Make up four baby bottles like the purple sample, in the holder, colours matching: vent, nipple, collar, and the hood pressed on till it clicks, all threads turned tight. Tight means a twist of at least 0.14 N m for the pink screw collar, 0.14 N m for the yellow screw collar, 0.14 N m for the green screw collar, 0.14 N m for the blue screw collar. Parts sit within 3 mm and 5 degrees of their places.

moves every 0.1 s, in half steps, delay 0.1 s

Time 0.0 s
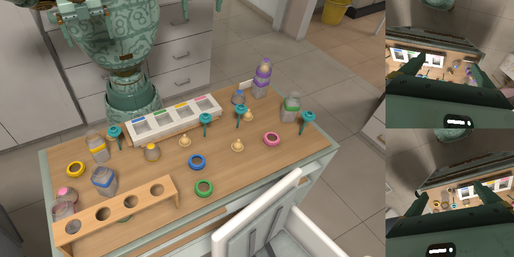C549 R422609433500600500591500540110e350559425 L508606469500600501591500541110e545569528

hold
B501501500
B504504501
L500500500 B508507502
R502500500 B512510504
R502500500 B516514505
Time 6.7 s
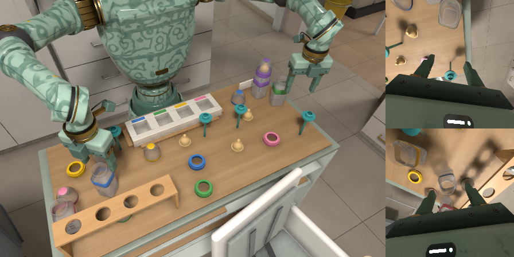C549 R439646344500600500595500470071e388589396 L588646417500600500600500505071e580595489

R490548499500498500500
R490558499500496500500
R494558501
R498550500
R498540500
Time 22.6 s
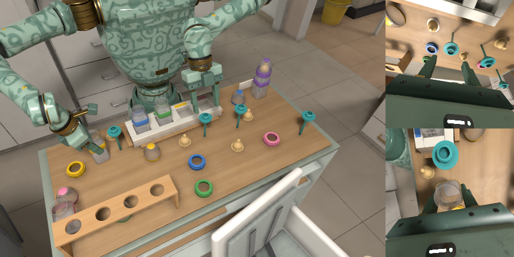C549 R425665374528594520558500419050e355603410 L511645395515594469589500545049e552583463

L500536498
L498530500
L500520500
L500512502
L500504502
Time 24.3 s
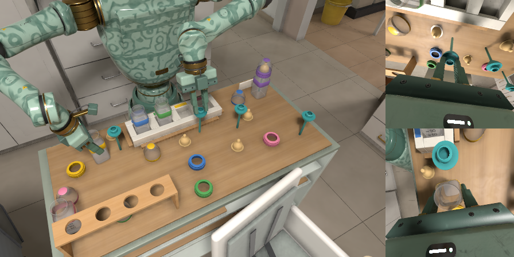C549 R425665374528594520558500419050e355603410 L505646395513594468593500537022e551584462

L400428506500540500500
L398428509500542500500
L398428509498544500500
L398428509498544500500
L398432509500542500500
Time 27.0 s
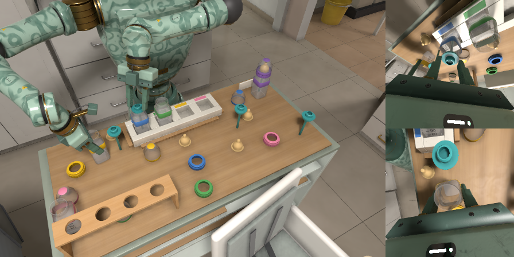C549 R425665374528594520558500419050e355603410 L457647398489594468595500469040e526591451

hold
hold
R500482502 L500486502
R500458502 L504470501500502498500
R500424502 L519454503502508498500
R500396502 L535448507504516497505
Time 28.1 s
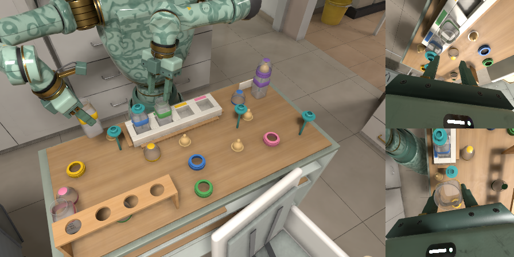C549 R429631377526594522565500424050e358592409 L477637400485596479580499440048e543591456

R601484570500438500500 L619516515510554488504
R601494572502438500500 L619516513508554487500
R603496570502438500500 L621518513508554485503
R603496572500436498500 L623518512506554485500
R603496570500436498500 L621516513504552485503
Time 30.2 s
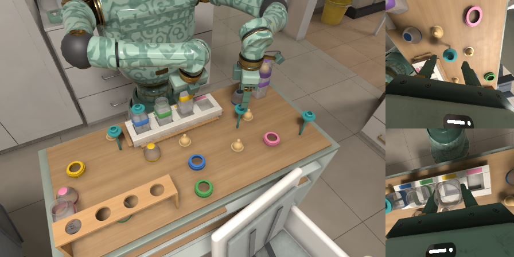C549 R492653418485594530589500546050e428593398 L540646407500600500495500400061e568604472

R498526500 L498518500500500500474
R498536500 L498528500
R500536500 L498534500
R500530500 L500530500
R500522500 L500522500
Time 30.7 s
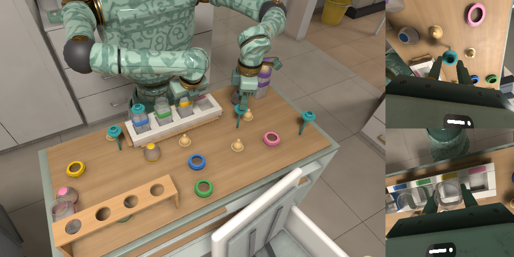C549 R492660418484594531589500546050e429597397 L540651406500600500495500400035e568608472

L500510500500500500500
R500502500
hold
L498498502500500500483
hold
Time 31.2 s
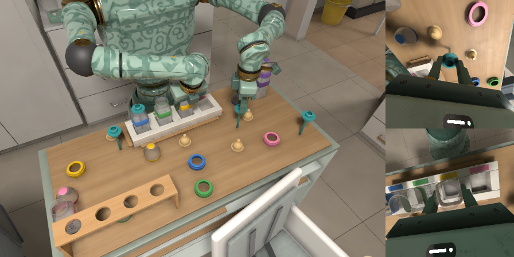C549 R492663418484594531589500546050e429599397 L540655406500600500495500400035e567610472

hold
hold
L500500500500500500496
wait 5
L500500500
hold
hold
R500500500500500500516
hold
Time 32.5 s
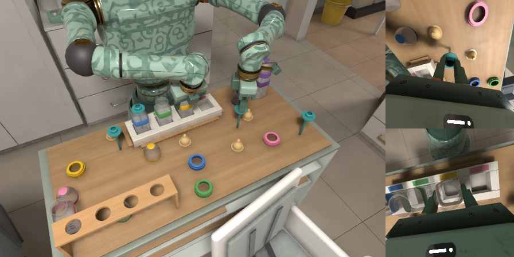C549 R492663418484594531589500546050e429599397 L540654406500600500495500400022e567610472

hold
hold
R498488502
R498472502
R500444500
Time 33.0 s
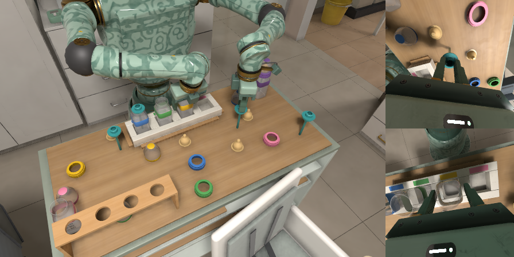C549 R492661418484594531589500546066e429599397 L540654406500600500495500400022e567610472

R500410500
R490404487498514500500
R475428465498536500500
R459460441498554500500
R451486426496566501500
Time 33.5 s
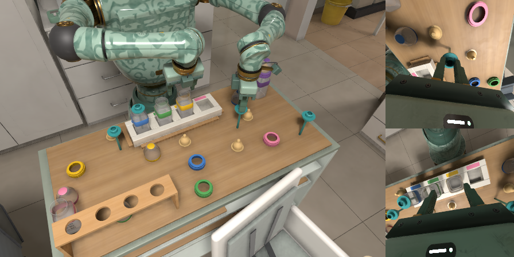C549 R489642413490594532596500529066e423588397 L540654406500600500495500400022e567610472

R446500421496572501503 L496494501
R446504421496574501500 L492482501500502500500
R446504419496574501500 L474466502500512500500
R444504417494574501500 L442452502500528500500
R444504417494574503500 L416444504500540500500
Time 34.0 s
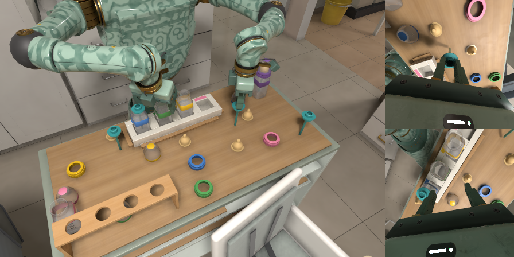C549 R474642390511595528592500462069e399591394 L536650406500600500488500401022e567607471

R444502417496574503500 L402440504500546500500e458470464
R446502417496574503500 L398440505500546500500
R443504415497574505500 L396440505500548500500
R441504416497574505500 L396438505500548500500
R441502416497572505500 L396438505500548500500
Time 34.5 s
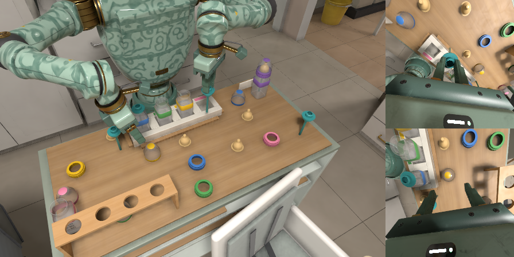C549 R458643367523597512545501411069e384594397 L509633407500600500447500415022e555598462

R441502416499572504500 L395438503500548500500
R442504418499574504500 L397440503500548500500
R439504416499574506503 L402452504498544502500
R439502416499574506500 L412476505498540502500
R442502418501574504500 L436512503500530500500
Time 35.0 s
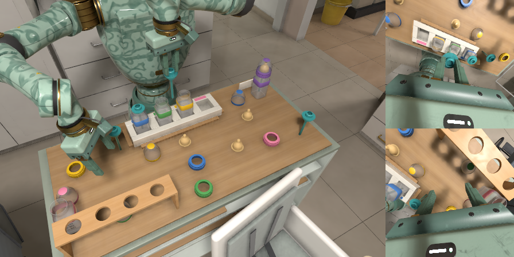C549 R441644344521598496477501403072e378595398 L482619408500600500416500445022e535587454

R440502418501574504500 L468552501500516500500
R440502418501574504500 L490576499
R444502419501572506500 L500582502
R450502431503562504500 L502572502
R465500451500544502500 L500552500
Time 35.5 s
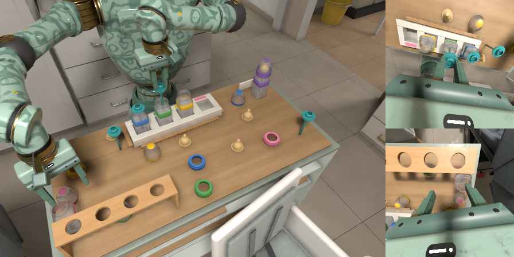C549 R424645322511598486421500439072e386596396 L475635408500600500411500455022e529598451

R480498473498526502500 L500530500
R492498489 L500512502
hold
hold
R502498502 L498498502
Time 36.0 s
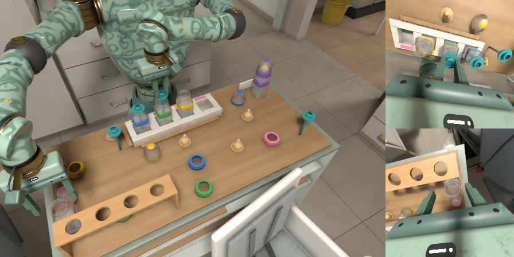C549 R420645317508599485412500453072e394596394 L475641408500600500411500455022e530604451

hold
hold
hold
R496514503
R493530505502502500500
R489546508
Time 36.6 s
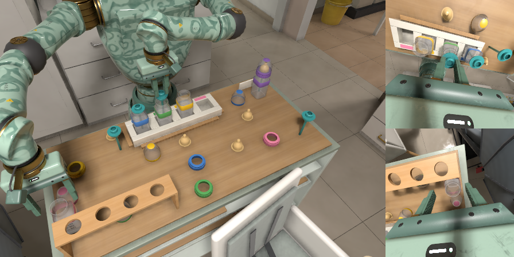C549 R420646317507599485412499453072e393596394 L475641408500600500411500455022e530604451

R491556509500502500500
R493558507
R496552503
R498542500
R500532502
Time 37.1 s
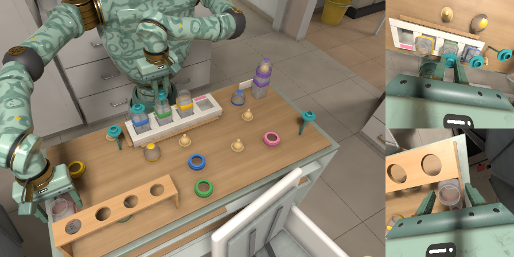C549 R418661318507599485411500454072e389603395 L475641408500600500411500455022e530604451

R500516502
hold
R500498500
R500498502500500500473
hold
hold
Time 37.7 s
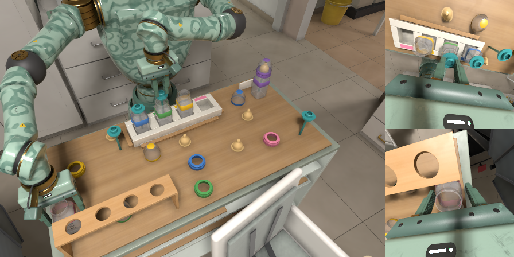C549 R418665318507599485411500454072e389606395 L475641408500600500411500455022e530604451

hold
hold
R500498500500500500494
hold
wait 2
L500486502
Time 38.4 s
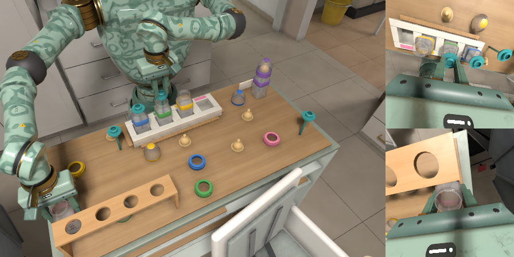C549 R418665318507599485411500454050e389606395 L475641408500600500411500455022e530604451

L500476502
L500492502
L500516502
L500516500
hold
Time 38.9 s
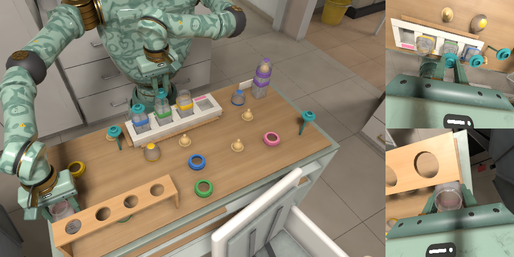C549 R418665318507599485411500454050e389606395 L475640408500600500411500455022e530603451

hold
hold
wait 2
L498508502
L496518501
L498524500
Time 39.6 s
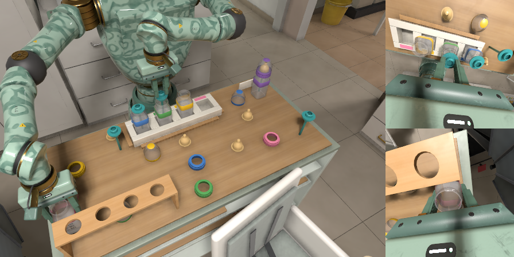C549 R418665318507599485411500454050e389606395 L475642408500600500411500455022e530604451

L498524502e500530502
L500520502
L500516500500500500518
L500508500
hold
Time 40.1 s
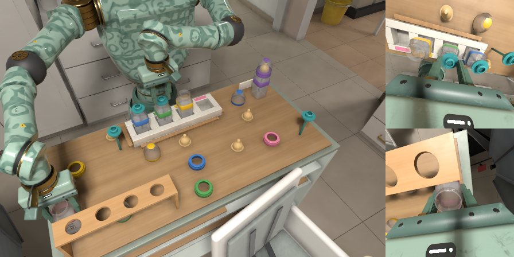C549 R418665318507599485411500454050e389606394 L475648408500600500411500455040e530610451

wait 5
L500498502
hold
L500498502
hold
hold
R492492513 L500484502
R487478524 L504468501500496502500
R488444526 L518450501500486502500
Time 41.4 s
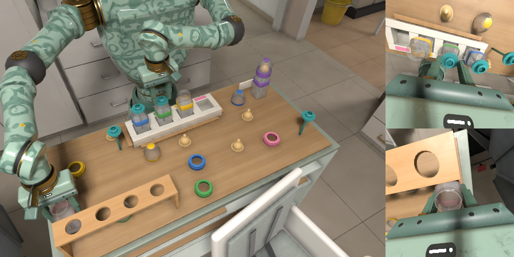C549 R418665319507599485411500454050e387605395 L475647408500600500411500455040e530609451

R498414525500496498500 L538444500500472500503
R524410539500476500500 L564462497502452502500
R549426558500454500500 L582484496503438504500
R567448573500438500500 L592498495503432504500
R577468584502428500500 L592504495503430504504
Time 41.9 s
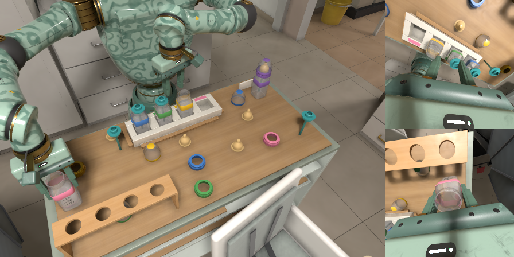C549 R421646329510598486420499440050e377596398 L488637407498600501432499427043e540599454

R580478589502426500500 L594506492505430503500
R580478589502426500500 L594508492503430504500
R580478589500424500500 L592506493501430504500e551502533
R580478589500424500500 L592506493500430502504
R577478588502426500500 L592506493501432504500
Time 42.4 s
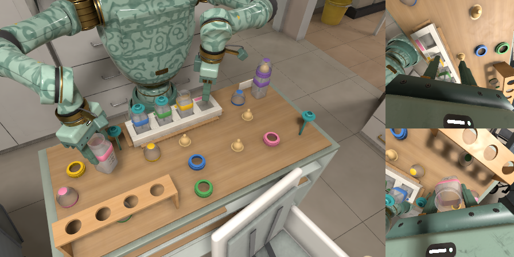C549 R443639351516599495476499403050e377592399 L513638405494600500492499400047e557597463

R578478590502426500500 L594506492501432504500
R577478588502426500500 L594508492500432502500
R577476588502426500500 L592506491498430502503
R577478588500426500500 L592506491499430504500
R575478588500426498500 L594506492496430503500
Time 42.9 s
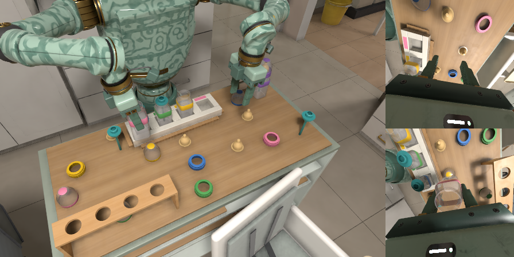C549 R464633375515599507544500410050e388587397 L539641402492600495555500416054e567597472

R573478586502428498500 L594508492496430503500
R573478586502428500500 L594506492496432503504
R573478584500426500500 L594506492498432500500
R573478584500428500500 L596506492498430500500
R571478585500428500500 L594506492496430501500
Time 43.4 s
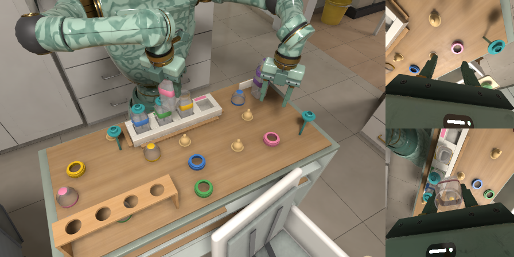C549 R485628398507599515592500460050e409581397 L565643400495599488595501468058e572596478

R573478584500426500500 L594506492496430501504
R573478582502428498500 L594506492496432499500
R570486581502430498500 L588506491496436499500
R558514566500442500500 L566506494498452498500
R541548547500458500500 L542502498498468498500
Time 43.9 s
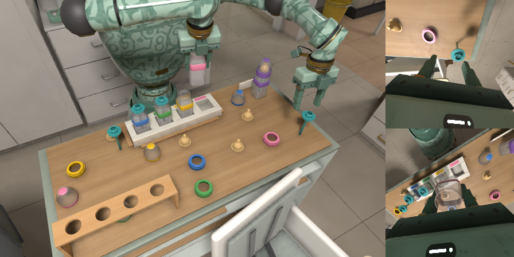C549 R505623421495599516596500527050e435574406 L590645398504599485595501532062e571597476

R520572523500478498500 L520500497
R505584507 L502500498500496498500
R500588500 L496498499
R500586500500500500500
R498568500
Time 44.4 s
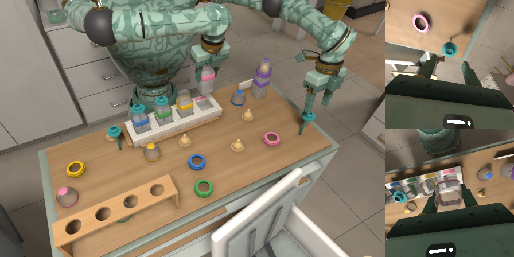C549 R511642427492599515589500545050e443584406 L596645397507599485589500546062e569597474

R498546500
R498522500
hold
hold
hold
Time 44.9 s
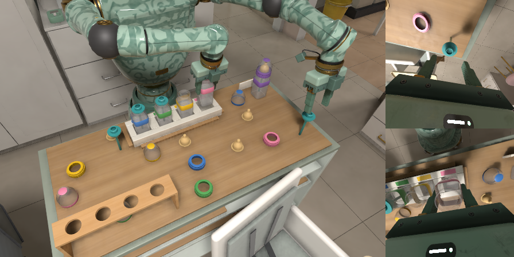C549 R511653427492599514589500545050e444591405 L596645397507599485589500546062e569597474

hold
R500512500 L497506505500500500487
R502526500502500500500 L493516507500500500473
R502534502 L491528507
R500534500 L491534507
R498530500 L495530505
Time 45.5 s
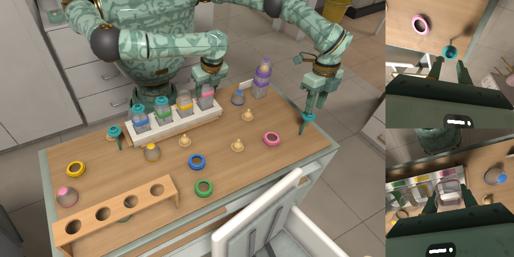C549 R511658427492598516589500545050e444594405 L595649398508599485589500546035e571599476

R500520500 L498522502
R500510502 L498510502
R498502502
hold
L500498500500500500483
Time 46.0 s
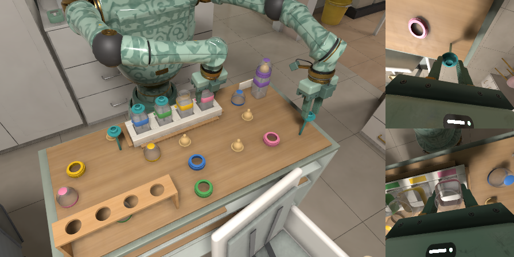C549 R511663427492599515589500546050e445597405 L594654399507599485589500546035e572601477

hold
hold
L498500502
hold
hold
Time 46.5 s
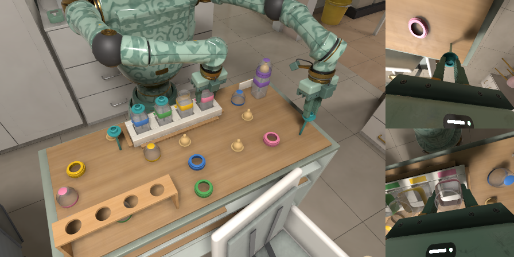C549 R511663427492599515589500545050e444597405 L594654399507599485589500546022e572601477

hold
R500500500500500500516
R500496500 L498498502
R498482502 L494486503
R498464502 L482472503
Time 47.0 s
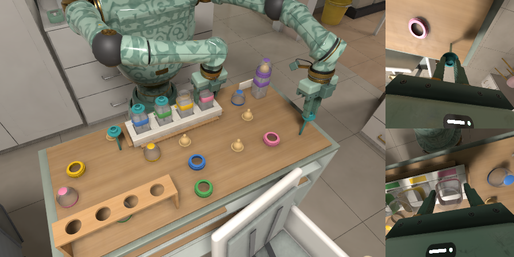C549 R511662427492599515589500545066e445597405 L594654399507599485589500546022e572601477

R498432502 L449462509e513470520
R496406499 L413458517
R471412484498502500500 L392456524
R445432468496506499500 L384456523
R420462449495508497500 L380456521
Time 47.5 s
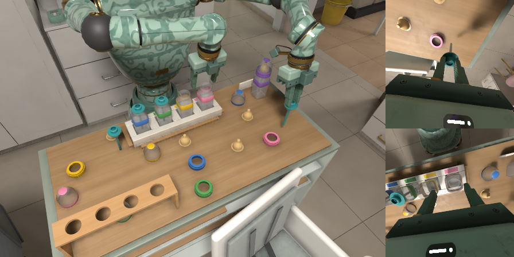C549 R507643424493599514590500544066e441585405 L575644402508598484589500546022e575594482

R402486437493510497500 L380454521502502500500
R395496434494512499500 L380454523
R395498434494512499497 L380456523
R395496434494510499500 L382456523
R395498434494510499500 L380456523
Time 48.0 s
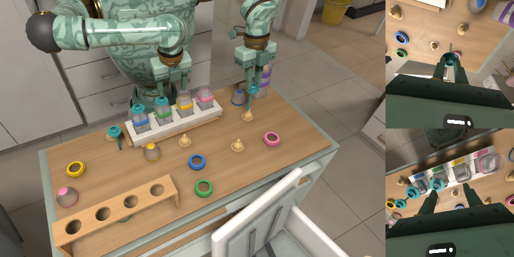C549 R481639407497600509594499535063e413581397 L543632408508598484589500545022e572582482

R395498434494512499500 L378456524
R395498434492512499500 L380456523
R395498434492512499500 L382454523
R398500436494510499500 L384458523
R411510444494508501500 L388472522
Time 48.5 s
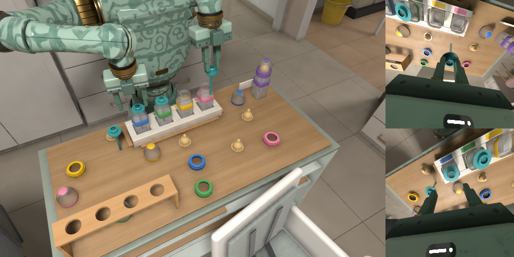C549 R452638390500600503597499525063e383582399 L512620414508598484589500545022e559568475

R431524455494508501500 L402494518
R462534473 L437532511
R487534492 L471568506
R500520500 L492584503500500502500
R500506500 L500584500
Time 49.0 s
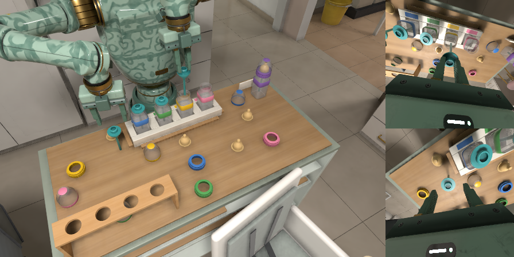C549 R440645382500600500598500521063e370587403 L493628417508598485589500545022e547565469

L500566500
L500544502
L500522502
hold
hold
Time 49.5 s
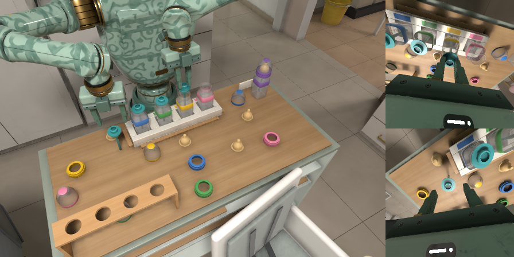C549 R440646382500600500598500521063e370587403 L493641417508599485589500545022e548573465

hold
hold
R498516498500500500476 L500508500
R493532497500500500471 L500518500
R493538495 L500522500
R495534497 L500522500
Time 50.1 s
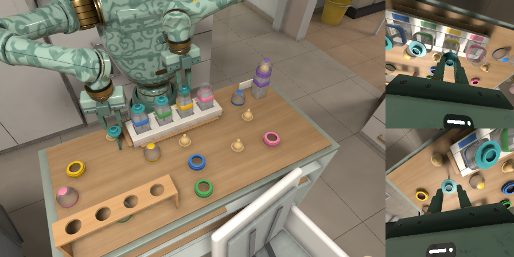C549 R439650381500600500598500521034e370589403 L493643417508599485589500545022e548574464

R498522500 L500520502
L500516502e503516493
hold
R500498502 L500502500
hold
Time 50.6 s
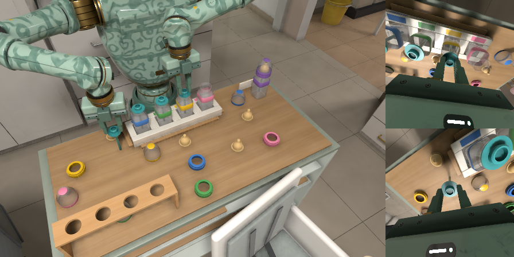C549 R439654381500600500598500521034e370591402 L493647417508599485589500545022e549577463

R500498500500500500484 L500502500500500500518
hold
hold
R500500502
R500500502500500500496
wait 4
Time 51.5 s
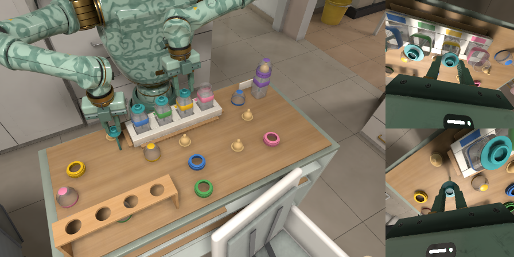C549 R439654381500600500598500521022e370591402 L493648417508599485589500545040e549577463

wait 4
L500484500
L504468497500500500503
L517458489502500502500
L533460477504500501504
L558490457507500503500
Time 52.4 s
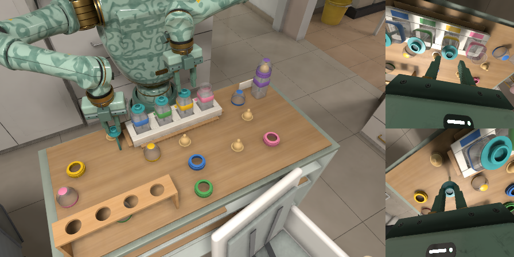C549 R439654381500600500598500521022e370591402 L496641415507599486589500545047e549575465

L577526442507500503505
L588548435507500505500
L590552434507500505504
L592554434508500503500
L588554435508500503505
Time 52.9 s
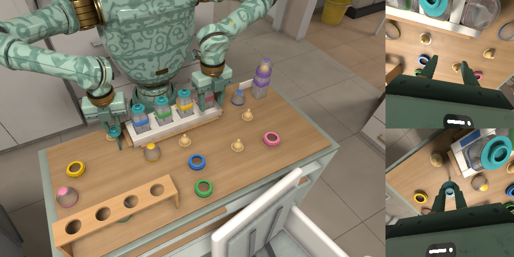C549 R439654381500600500598500521022e370591402 L518650399503600494589500545056e555586464

L584552437507500503500
L577548442505500503500
L556536457502500502500
L534522473502500500500
L516510488
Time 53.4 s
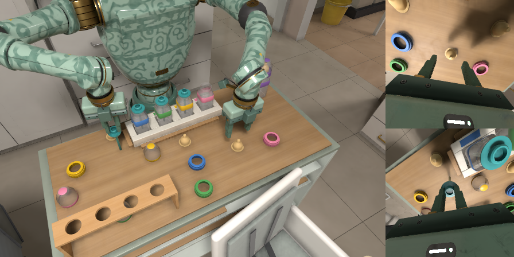C549 R439654381500600500598500521022e370591402 L537662385500600500589500545061e547601457

hold
hold
hold
hold
hold
L500508502500500500486
